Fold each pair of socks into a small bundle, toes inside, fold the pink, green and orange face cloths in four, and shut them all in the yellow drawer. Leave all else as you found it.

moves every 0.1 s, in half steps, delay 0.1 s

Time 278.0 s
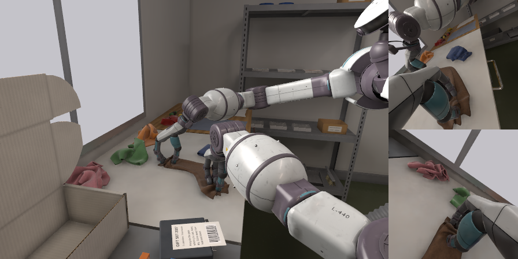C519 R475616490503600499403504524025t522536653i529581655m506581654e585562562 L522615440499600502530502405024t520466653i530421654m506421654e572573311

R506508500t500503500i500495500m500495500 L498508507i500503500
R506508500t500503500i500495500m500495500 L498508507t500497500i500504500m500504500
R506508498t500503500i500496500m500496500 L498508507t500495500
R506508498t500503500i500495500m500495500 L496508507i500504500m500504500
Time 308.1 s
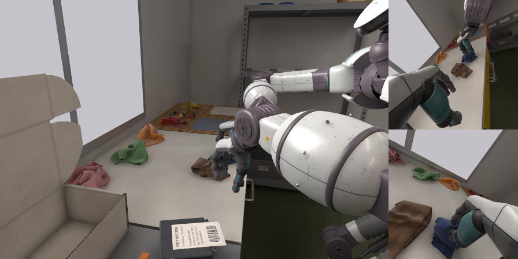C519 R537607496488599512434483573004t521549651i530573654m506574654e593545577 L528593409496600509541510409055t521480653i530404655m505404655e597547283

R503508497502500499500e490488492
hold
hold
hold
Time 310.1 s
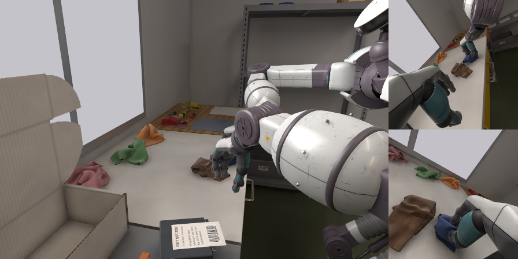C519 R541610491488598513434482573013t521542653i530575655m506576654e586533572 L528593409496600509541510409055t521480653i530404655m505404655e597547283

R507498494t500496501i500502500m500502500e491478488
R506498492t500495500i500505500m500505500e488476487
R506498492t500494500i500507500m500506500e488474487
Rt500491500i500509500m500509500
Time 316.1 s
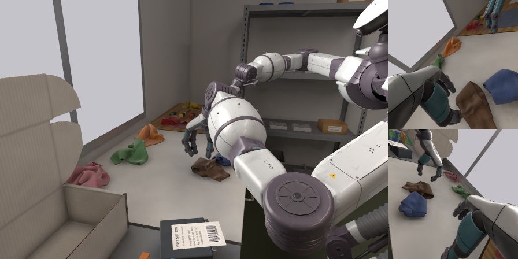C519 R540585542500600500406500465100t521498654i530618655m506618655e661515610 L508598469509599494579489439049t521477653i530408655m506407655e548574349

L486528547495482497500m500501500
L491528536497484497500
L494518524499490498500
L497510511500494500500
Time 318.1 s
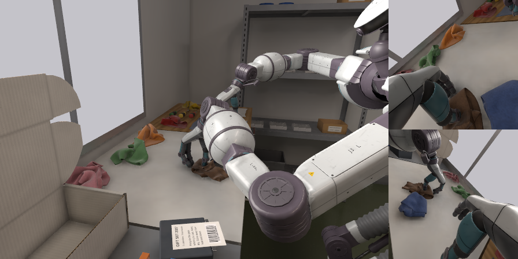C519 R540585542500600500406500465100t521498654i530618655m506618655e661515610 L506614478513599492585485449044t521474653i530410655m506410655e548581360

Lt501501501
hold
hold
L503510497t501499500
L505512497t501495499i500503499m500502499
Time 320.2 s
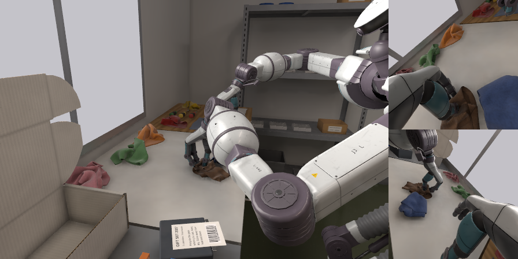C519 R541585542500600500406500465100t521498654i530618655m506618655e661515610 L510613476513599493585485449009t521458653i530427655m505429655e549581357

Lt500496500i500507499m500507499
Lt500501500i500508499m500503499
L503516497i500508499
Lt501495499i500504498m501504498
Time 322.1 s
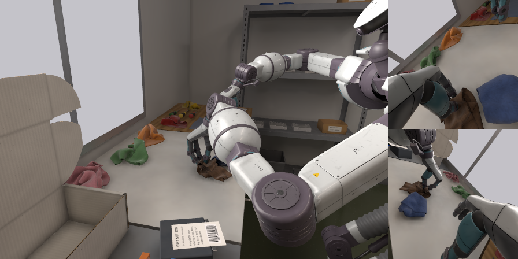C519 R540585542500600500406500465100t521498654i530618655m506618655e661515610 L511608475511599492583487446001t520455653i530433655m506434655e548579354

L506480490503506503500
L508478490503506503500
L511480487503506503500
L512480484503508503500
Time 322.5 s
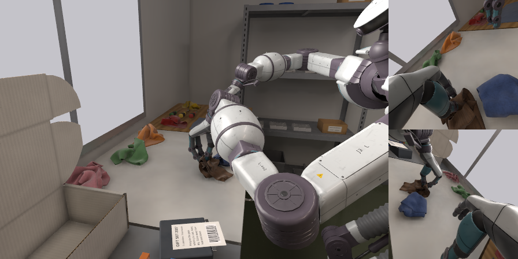C519 R540585542500600500406500465100t521498654i530618655m506618655e661515610 L513604473508600495581490443001t521455653i530433655m506434655e549578351

L516482481503508505500
L516484481505508505500
L516490481505508505500
L515494479503508505500e513494463
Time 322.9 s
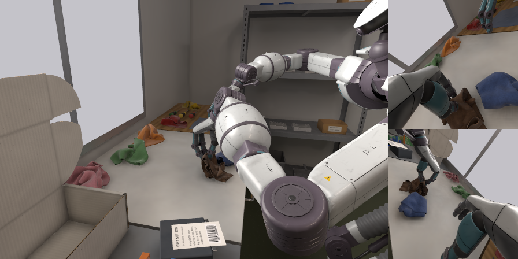C519 R540585543500600500406500465100t521498654i530618655m506618655e661515610 L515600470504600497578495438001t521455653i530433655m506434655e551577345

L515500479503508505500e515494463
L515500478505508505500
L515504478505508505500
L517504477505508505500
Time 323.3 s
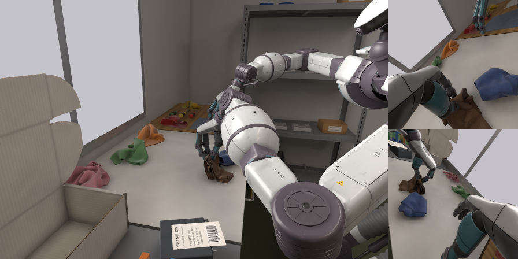C519 R540585543500600500406500465100t521498654i530618655m506618655e661514610 L519600465500600500575500433001t521455653i530433655m506434655e555577337

L517506479505506505500
L517506477506506507500
L515506478506506507500
L517508479505508505500
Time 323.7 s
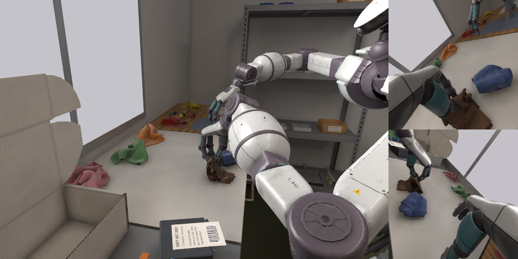C519 R540585543500600500406500465100t521498654i530618655m506618655e661514610 L521601461496600504572506431001t521455653i530433655m506434655e560578329

L515508479505506503500
L516508481505506505500
L514512482505506505500
L514514482505506505500
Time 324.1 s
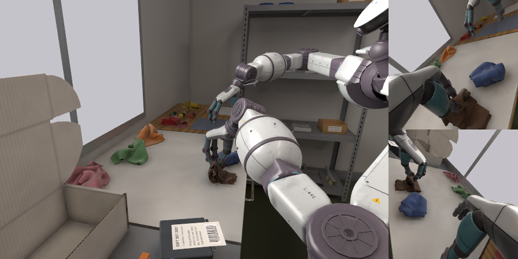C519 R540585543500600500406500465100t521498654i530618655m506618655e661514610 L524603457492599507568510428001t521455653i530433655m506434655e565578323

L514516482505504503500
L514518484505504503500
L514520484505504505500
L514520484505504505500
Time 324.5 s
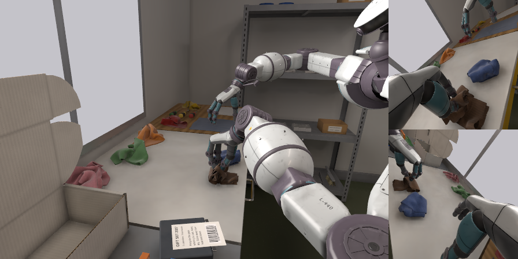C519 R540585542500600500406500465100t521498654i530618655m506618655e661514610 L527606454490599511566514426001t521455653i530433655m506434655e570579317

L511516487
L506512492502502501500
L501508498
hold
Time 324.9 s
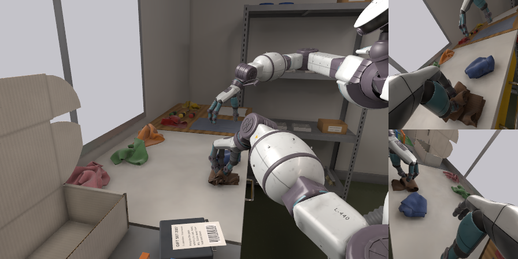C519 R540585542500600500406500465100t521498654i530618655m506618655e661514610 L529608452488598513564518425001t521455653i530433655m506434655e573579313

L500502500
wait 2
L502498499500496500500
L504494501500492500500
L509492502500488500500
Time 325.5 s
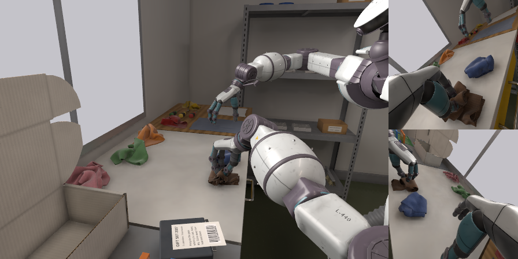C519 R540585542500600500406500465100t521498654i530618655m506618655e661514610 L529608452488598513565518426001t521455653i530433655m506434655e573579314

L511490503500486500500
L513492503500484500500e493508512
L515494502500484500500
L515498502500484500500
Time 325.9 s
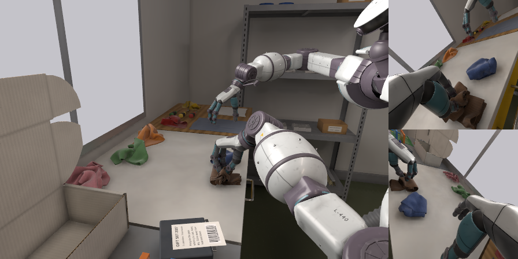C519 R540585542500600500406500465100t521498654i530618655m506618655e661514610 L531607452487598512572518433001t521455653i530433655m506434655e572581316

L515500502500486500500m500510495
L518502504501486502500
L518506504499486502500
L519512503501486502500
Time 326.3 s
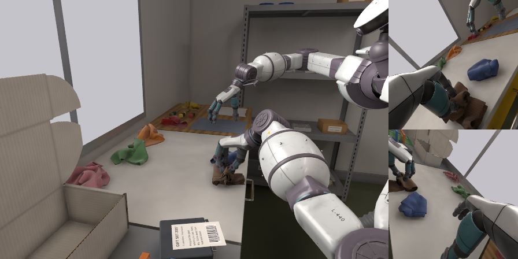C519 R540585542500600500406500465100t521498654i530618655m506618655e661514610 L535607453485598511579519442001t521455653i530433655m505434655e572585319

L519512503501486502500i499519492
L515512502501488502500
L511508501501492502500t504473490
L506506500
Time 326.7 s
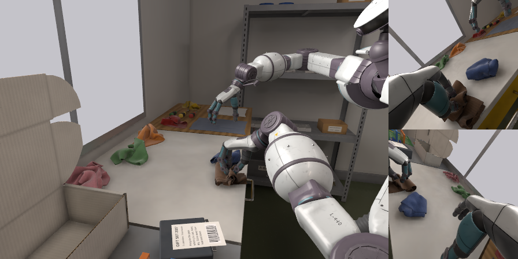C519 R540585543500600500406500465100t521498654i530618655m506618655e661514610 L538609453484598511583520448001t520455653i529433655m505434655e574590321

Li500520492m502510495
hold
hold
hold
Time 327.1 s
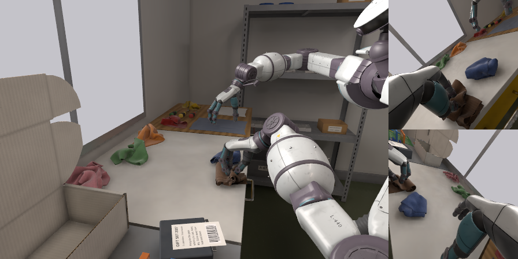C519 R540585543500600500406500465100t521498654i530618655m506618655e661514610 L538609453483598511584520449001t520455653i529433655m507434655e574590321

L503502497
L509504494t503479493i500515494m500507496
L511502493t502492498i501503498m499499499
L509500496t501498500i501499499m499497499
L507500496t501502500i501495499m500494499
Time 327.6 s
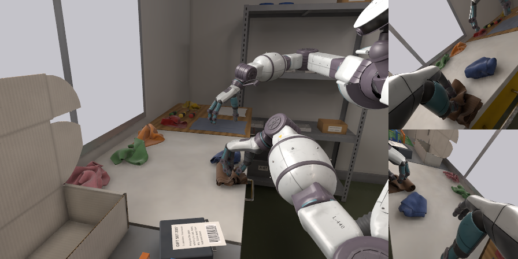C519 R540585542500600500406500465100t521498654i530618655m506618655e661514610 L540609452483598511584520449002t521454653i529431655m506432655e575590320

L507500496t501500500i500498499m500497500
L507498494t501504500i500496499m500494500
L507498494t501503500m500497500
L509498496t501506500i500494500m500495500
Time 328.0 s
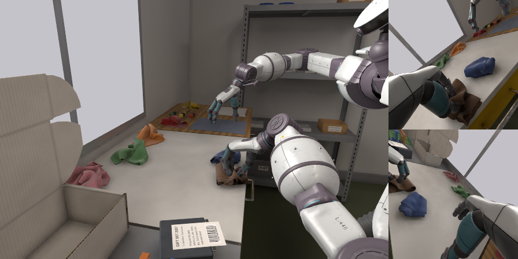C519 R540585543500600500406500465100t521498654i530618655m506618655e661514610 L541609451483598511584520449010t521457653i530426654m506426654e576590319

L507500496t500507500i500493500m500494500
Lt500509500i500492500m500491500
L501500498t500510500i500491500m500490500
Lt500508500i500493501m500492501
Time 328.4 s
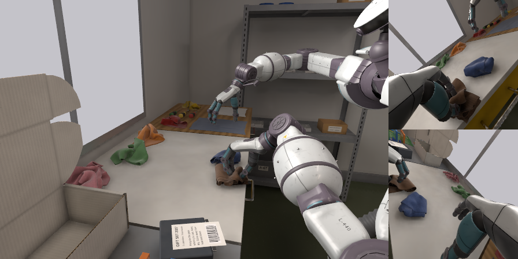C519 R540585543500600500406500465100t521498654i530618655m506618655e661514610 L542609451483598511584520449028t522466653i530418654m506418654e576590319

hold
Lm500498500
hold
L499498502
L498490501498500499500t500501500i500499500m500499500
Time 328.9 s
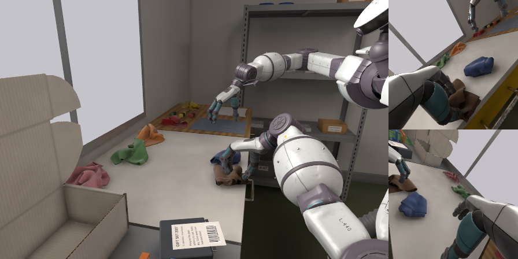C519 R540585542500600500406500465100t521498654i530618655m506618655e661514610 L543609451483598511584520449040t521472653i530412655m506412654e576590319

L498478501497500495500
L496468499494502493500t500502500i500498500m500498500e471476510
L494460500494506491500m500499500
L491458498494508493500t500503500i500497500m500498500
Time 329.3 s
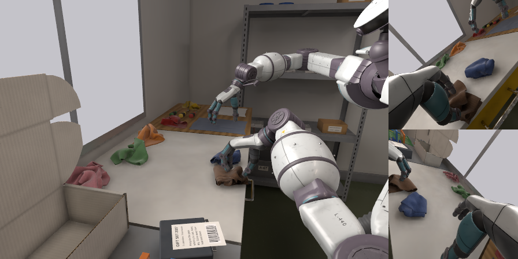C519 R540585542500600500406500465100t521498654i530618655m506618655e661514610 L542604450486599508584516448042t521473653i530411655m506410654e571586321

L491462496496508493500t500501500i500499500m500499500
L490468494497508495500t500503500i500497500m500497500
L492472492498510494500t500501500i500499500m500499500
L491476488499512498500t500503500i500498500m500498500
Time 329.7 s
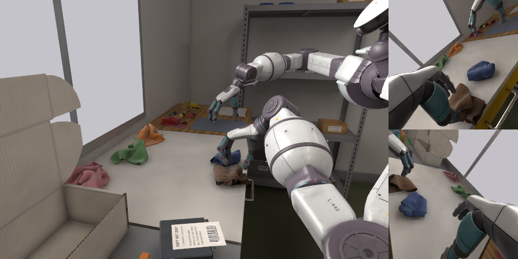C519 R540585543500600500406500465100t521498654i530618655m506618655e661514610 L541597450491599506581511442047t521476653i530408655m506408654e568581321

L489480480499512498500t500501500
L486482469502514499500t500502500i500498500m500498500
L482482453502516499500i500499500
L477486438502518501500t500502500i500498500m500498500e548442415
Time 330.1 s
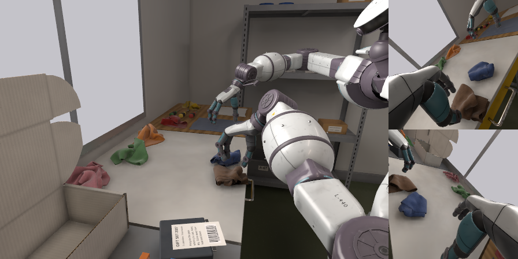C519 R540585543500600500406500465100t521498654i530618655m506618655e661514610 L538593445492599507575510435051t521477653i530406655m505406654e571575312

L475488428502520501500i500499500m500499500
L472490418505522503500t500502500i500499500m500499500
L471492414505524503500
L474496426505520503500i500499500m500499500
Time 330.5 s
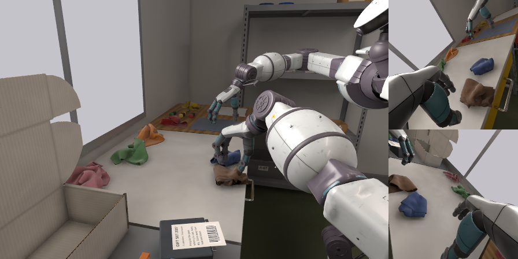C519 R540585543500600500406500465100t521498654i530618655m506618655e661515610 L533591431491599509565513425054t521479653i530405655m505405655e584561294

L481498445505514503500
L490502471
hold
hold
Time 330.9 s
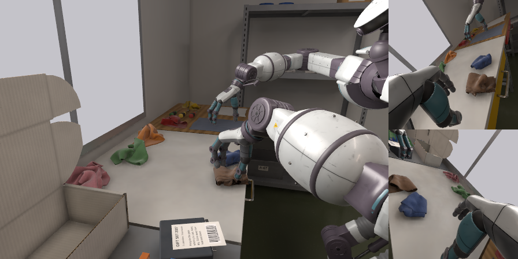C519 R540585542500600500406500465100t521498654i530618655m506618655e661515610 L530590421491599512558515420055t521480653i530404655m505404655e591555288

hold
hold
hold
R496500501 B498500500
R490502503 B496500500
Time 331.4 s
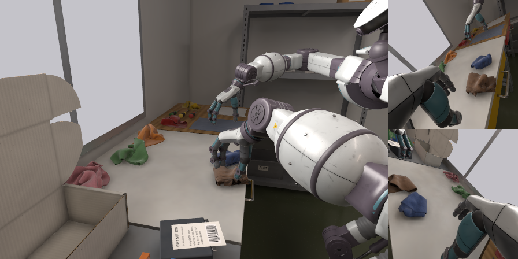C519 R540585542500600500406500465100t521498654i530618655m506618655e661514610 L530590421491599512558515420055t521480653i530404655m505404655e591555288

R488500503 L500500500 B494500500
R485498504 B492500500
R480498503 B490500500
R476500504 B488500500
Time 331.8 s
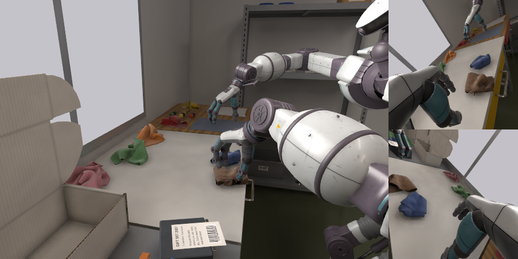C519 R540585543500600500406500465100t521498654i530618655m506618655e662514609 L533591421491599512558515420055t521480653i530404655m505404655e594555287

R474500505 B486500499
R473500507 B485500499
R471500508 B484500499
R467500509 B483500500
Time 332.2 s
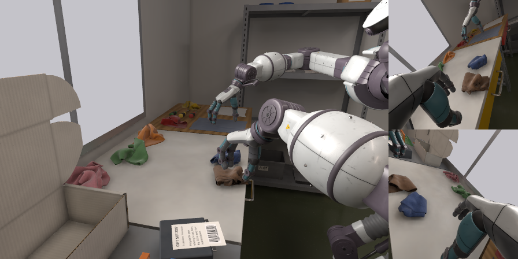C519 R540585543500600500406500465100t521498654i530618655m506618655e663513606 L538590420491599512558515420055t521480653i530404655m505404655e600555286

R465500507 B483500500
R467500507 B483500500
R467500507 B483500500
R467500507 B483500500
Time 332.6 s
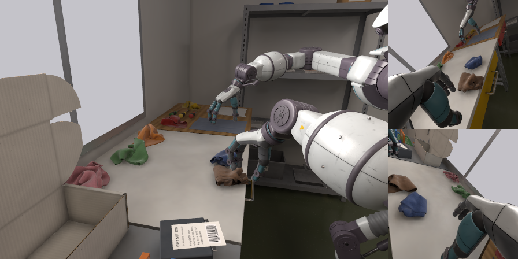C519 R540586543500600500406500465100t521498654i530618655m506618655e664513604 L545590418491599512558515420055t521480653i530404655m505404655e606555284

R467500509 B483500500
R470500506 B484500499
R473500507e480488493 B485500499
R474500505e480490493 B487500499
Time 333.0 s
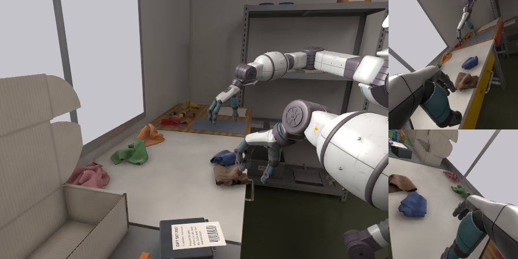C519 R541585543500600500406500465100t521498654i530618655m506618655e666512601 L551590417491599512558515420055t521480653i530404655m505404655e612555283

R476500504 B489500500
R480502503 B491500500
R483500505 B492500500
R488500503 B494500500
